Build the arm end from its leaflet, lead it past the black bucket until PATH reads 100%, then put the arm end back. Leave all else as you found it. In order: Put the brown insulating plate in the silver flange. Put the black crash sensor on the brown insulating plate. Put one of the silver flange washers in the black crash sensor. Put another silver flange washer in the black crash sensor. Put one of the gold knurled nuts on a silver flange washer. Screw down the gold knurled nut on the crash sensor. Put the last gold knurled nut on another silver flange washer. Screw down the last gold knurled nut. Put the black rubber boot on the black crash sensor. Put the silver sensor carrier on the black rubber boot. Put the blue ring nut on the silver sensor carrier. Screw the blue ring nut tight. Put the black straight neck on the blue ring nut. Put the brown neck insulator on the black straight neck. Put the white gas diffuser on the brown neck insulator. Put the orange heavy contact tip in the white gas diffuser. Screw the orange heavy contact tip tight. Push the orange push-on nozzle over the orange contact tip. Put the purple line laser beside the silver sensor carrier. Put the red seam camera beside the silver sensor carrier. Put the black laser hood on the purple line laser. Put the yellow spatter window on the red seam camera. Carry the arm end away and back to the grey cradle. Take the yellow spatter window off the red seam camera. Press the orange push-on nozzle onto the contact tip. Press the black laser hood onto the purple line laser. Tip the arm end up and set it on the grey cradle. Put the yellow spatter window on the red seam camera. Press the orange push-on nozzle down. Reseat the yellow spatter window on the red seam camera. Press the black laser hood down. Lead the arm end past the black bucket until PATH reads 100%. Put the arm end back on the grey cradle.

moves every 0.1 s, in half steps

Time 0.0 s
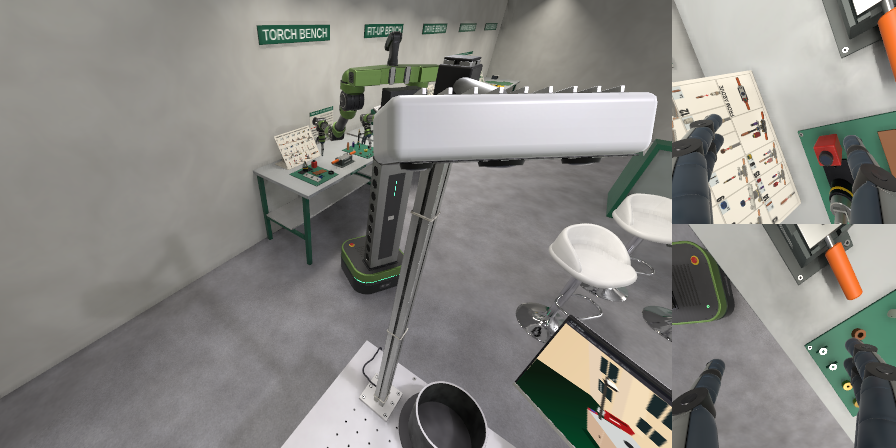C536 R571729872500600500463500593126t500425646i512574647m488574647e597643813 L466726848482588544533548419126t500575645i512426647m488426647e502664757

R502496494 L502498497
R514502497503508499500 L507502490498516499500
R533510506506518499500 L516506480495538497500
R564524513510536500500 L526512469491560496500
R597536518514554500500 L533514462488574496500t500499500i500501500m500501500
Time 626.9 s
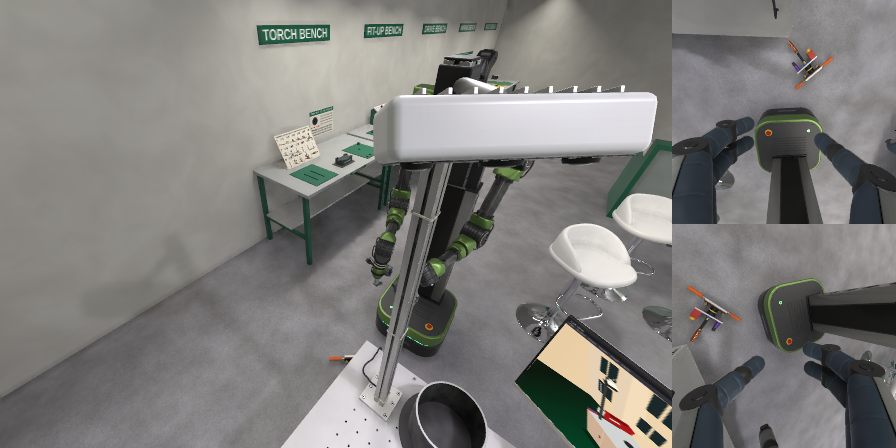C536 R565759497530588537559452565041t500470645i512529647m488529647e586695569 L585760468504600507426498567065t500542646i512460647m488460647e662693507

B500445543
B501440546
B502436550
B502433552
B501430554
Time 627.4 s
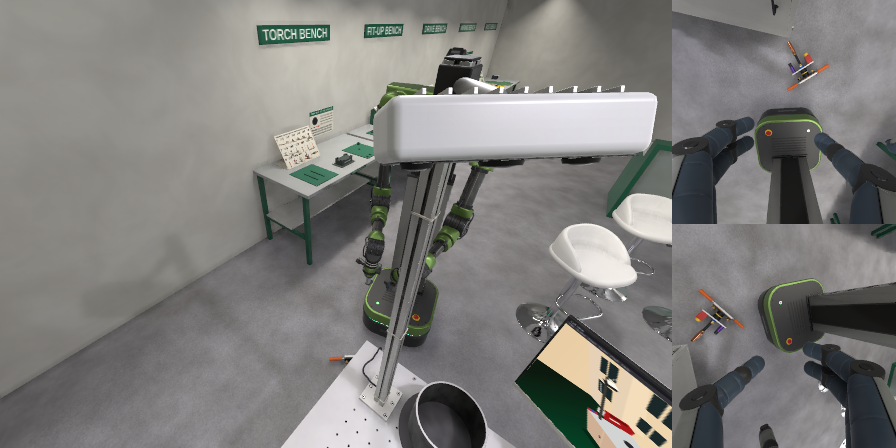C536 R552759499524588541547452574041t500470645i512529647m488529647e561695574 L577760475502600508415498553065t500542646i512460647m488460647e646693526

B501428556
L501498503 B502426558
B503425558
B502425558
B502426558
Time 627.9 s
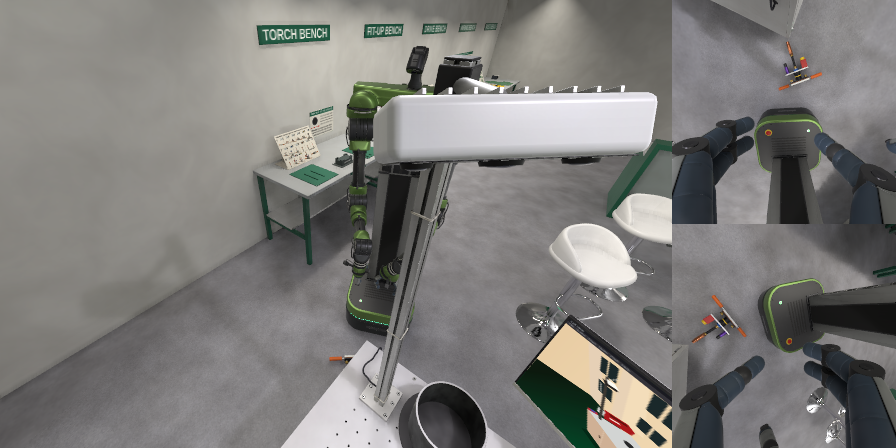C536 R536759500515588545531452582041t500470645i512529647m488529647e530695575 L565760481501600508406498535065t500542646i512460647m488460647e623693545

B502426557
B502428556
B502430555
B502433552
B501436549
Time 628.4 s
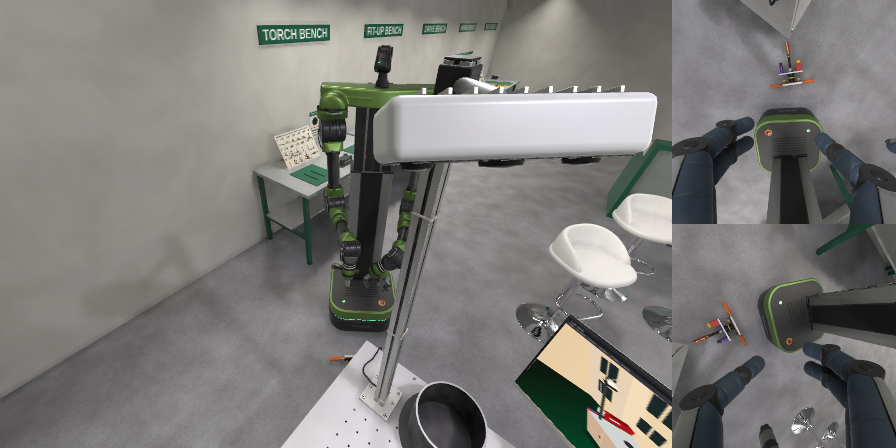C536 R521759497506588547515452587041t500470645i512529647m488529647e500695569 L553760484499600508401498516065t500542646i512460647m488460647e597693558

B501441546
B501445543
B500450539
B500455535
B500461531
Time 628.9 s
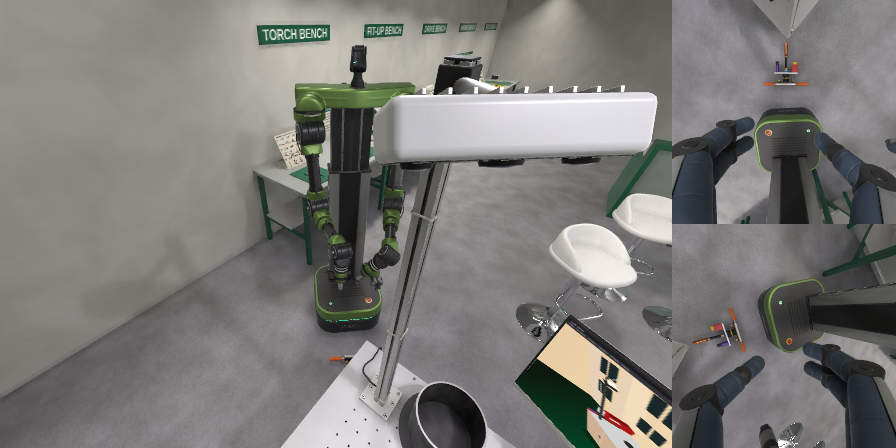C536 R510759493499588548502452588041t500470645i512529647m488529647e479695562 L544760485498600508400498501065t500542646i512460647m488460647e577693565

B500467526
B500474521
B500480515
B500487510
hold
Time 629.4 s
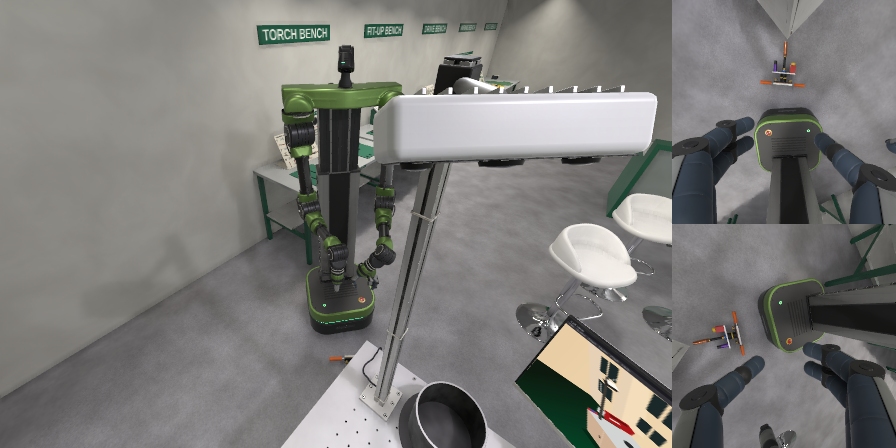C536 R505759490495588548495452588041t500470645i512529647m488529647e469695557 L540760485498600508400498494065t500542646i512460647m488460647e567693567

hold
hold
hold
R499504502 L499504502
R497512501e501512498 L497512501e499512497
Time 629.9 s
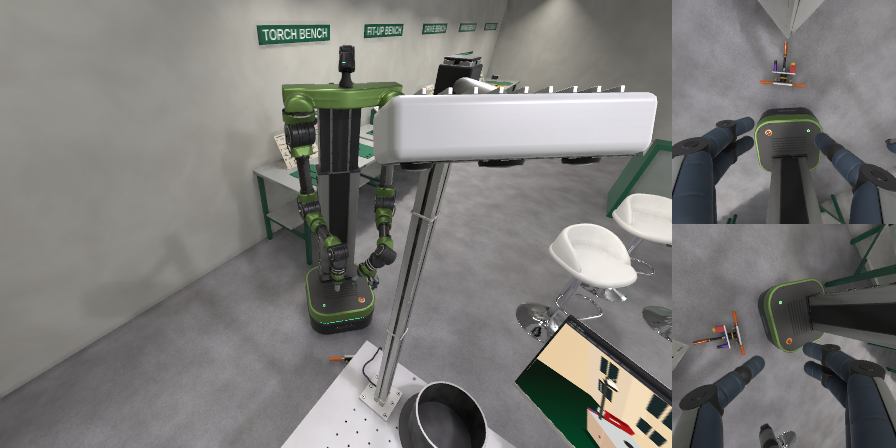C536 R506759490495588548495452588041t500470645i512529647m488529647e469695557 L540760485498600508400498494065t500542646i512460647m488460647e567693567

R499522502e501524498 L499522502e499522497
R499532502e501536498 L499532502e499536497
R502540501e501544498 L502540501e501544498
R501550503e501552498 L502550501e499550497
R501560503e501556498 L501560503e499556497
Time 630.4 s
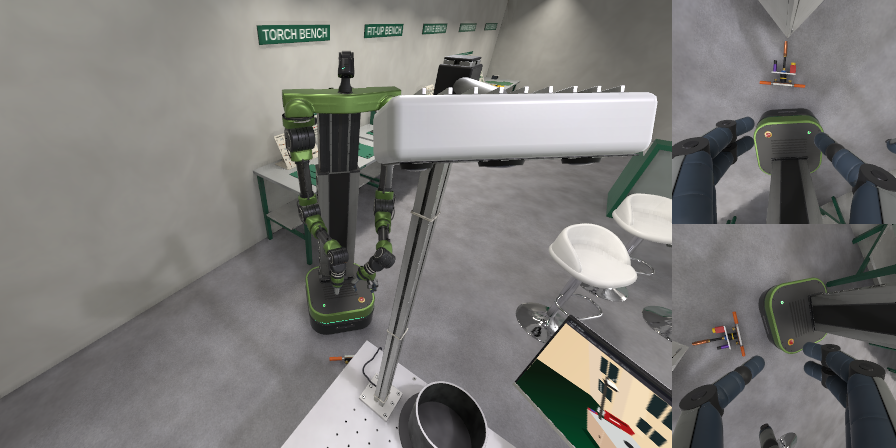C536 R506765490495588548495452588041t500470645i512529647m488529647e469702557 L540767485498600508400498494065t500542646i512460647m488460647e567699567

R499568502e502558497 L499568502e501558496
R499568502e502558497 L499568502e499558497
R500564500e502558497 L499564502e499558497
R500558500e501558498 L501558503e499558497
R502558501e501558498 L501556503e499558497
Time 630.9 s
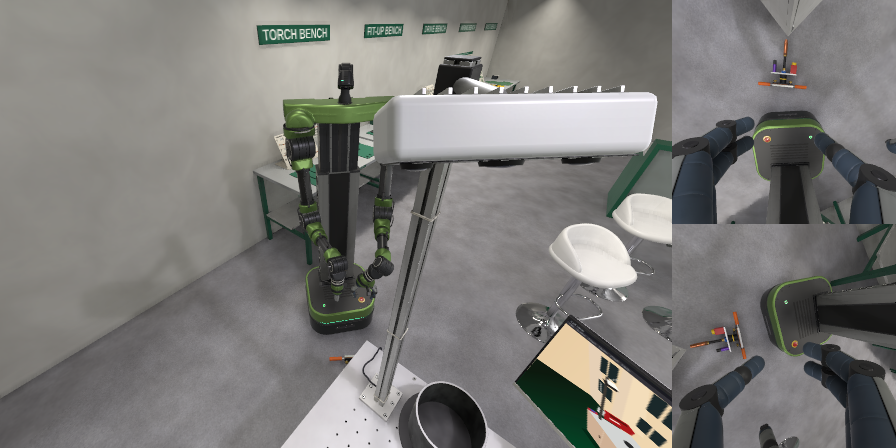C536 R505778490495588548495452588041t500470645i512529647m488529647e469713556 L540779485498600508400498494065t500542646i512460647m488460647e567710567

R501558503e501558498 L501556503e499558497
R501560503e501558498 L499558502e499558497
R499558502e501558498 L500558500e499558497
R499558502e501558498 L500560500e499558497
R499556502e501558498 L500558500e499558497
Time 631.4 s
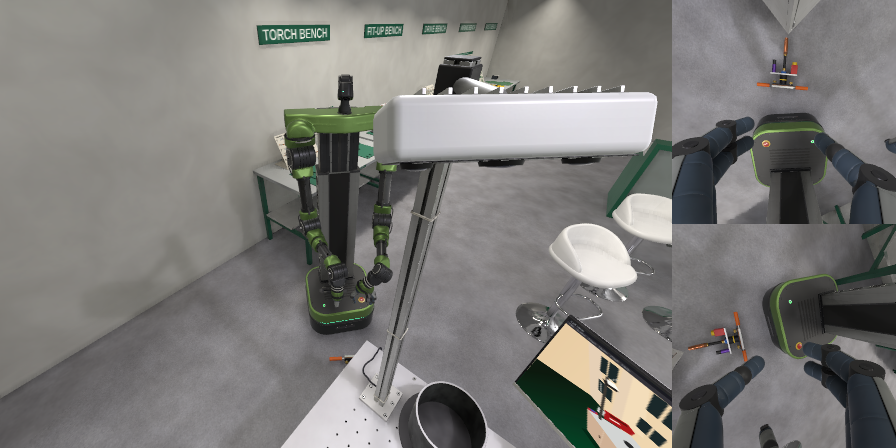C536 R506789490495588548495452588041t500470645i512529647m488529647e469724556 L540790485498600508400498494065t500542646i512460647m488460647e567721567

R499556502e501558498 L501556503e501558498
R499554502e501558498 L501554503e500558500
R502558501e501558498 L501558503e501558498
R502558501e501558498 L499558502e499558497
R502558501e501558498 L499558502e499558497
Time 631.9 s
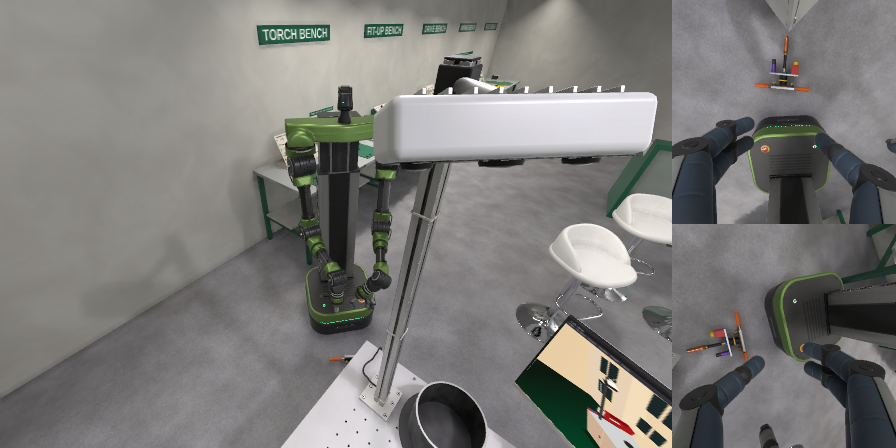C536 R506800490495588548495452588041t500470645i512529647m488529647e469735556 L540801485498600508400498494065t500542646i512460647m488460647e567732567

R500556500e501558498 L500556500e499558497
R499558502e501558498 L500558500e499558497
R499558502e501558498 L502558501e499558497
R499556502e501558498 L501556503e501558498
R499554502e501558498 L501554503e500558500
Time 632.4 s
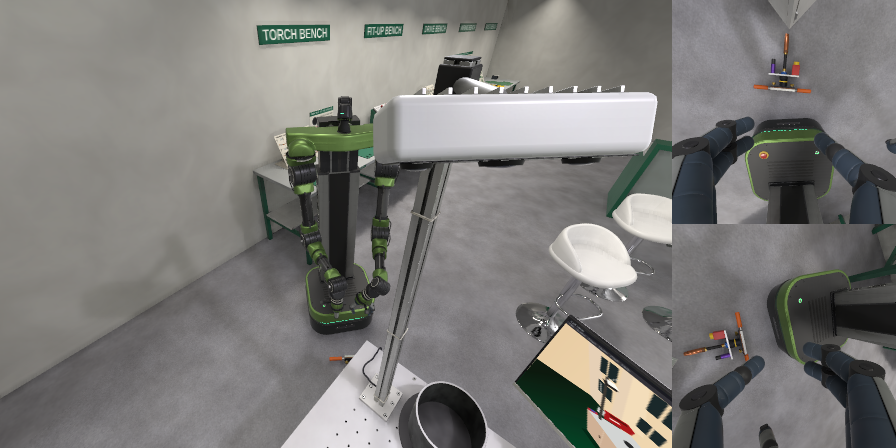C536 R505811490495588548495452588041t500470645i512529647m488529647e469746556 L540813485498600508400498494065t500542646i512460647m488460647e567743566

R500556500e501558498 L499556502e500558500
R502558501e501558498 L499558502e499558497
R502556501e501558498 L499556502e499558497
R501556503e501558498 L500556500e499558497
R499556502e501558498 L500554500e499558497
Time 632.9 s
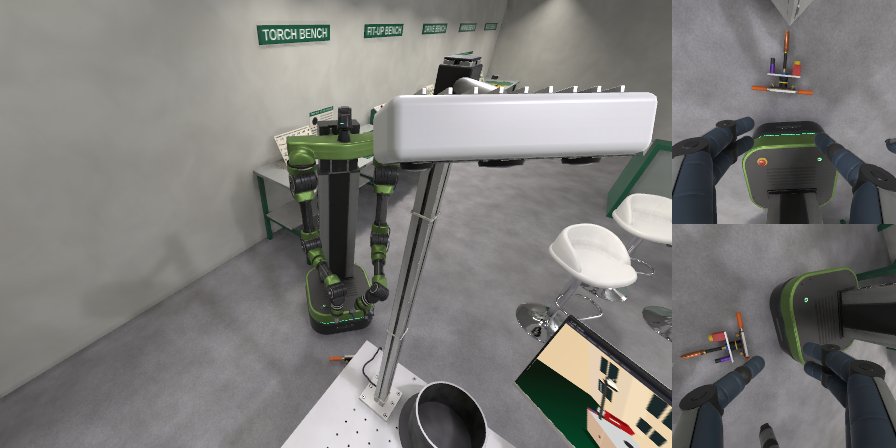C536 R506822490495588548495452588041t500470645i512529647m488529647e469757556 L540823485498600508400498494065t500542646i512460647m488460647e567754567

R499558502e501558498 L500558500e499558497
R499560502e501558498 L499558502e499558497
R500558500e501558498 L501558503e501558498
R500556500e501558498 L501556503e500558500
R500556500e501558498 L501558503e501558498
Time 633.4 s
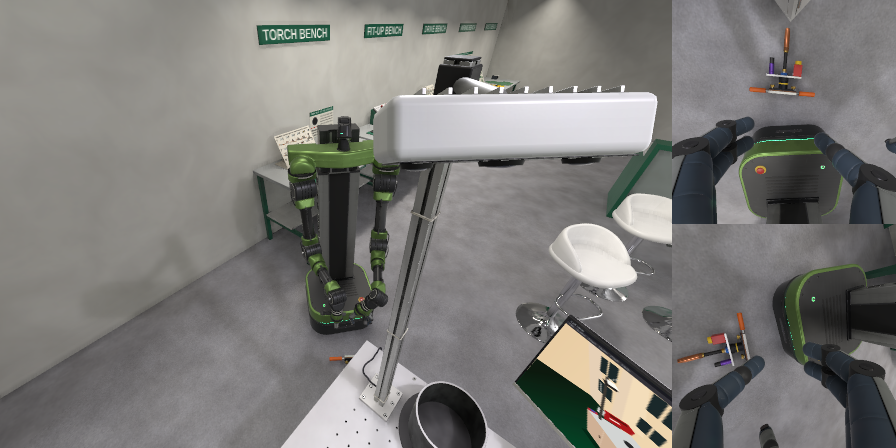C536 R506833490495588548495452588041t500470645i512529647m488529647e469768556 L540834485498600508400498494065t500542646i512460647m488460647e567765567

R499556502e501558498 L500556500e499558497
R499554502e501558498 L500554500e499558497
R501550503e500558500 L500548500e500558500
R502542501e500556500 L500542500e500556500
R502532501e501544498 L501532503e500544500
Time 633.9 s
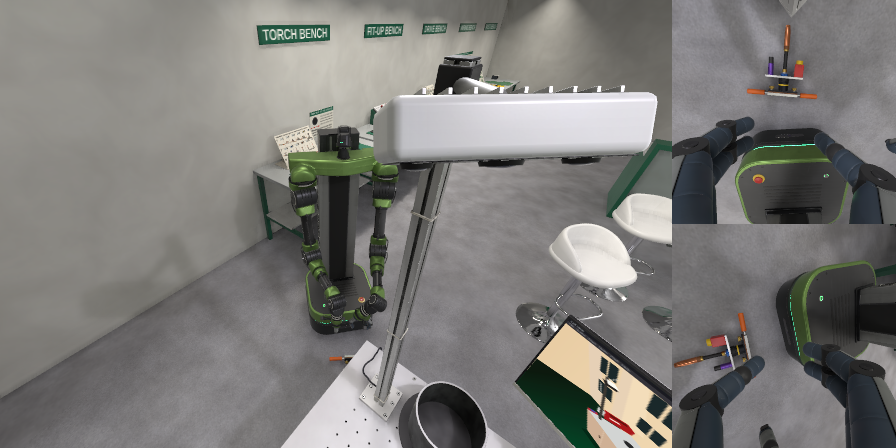C536 R506843490495588548495452588041t500470645i512529647m488529647e469779557 L540845485498600508400498494065t500542646i512460647m488460647e567776567

R500522500e501530498 L500522500e500530500
hold
hold
hold
hold
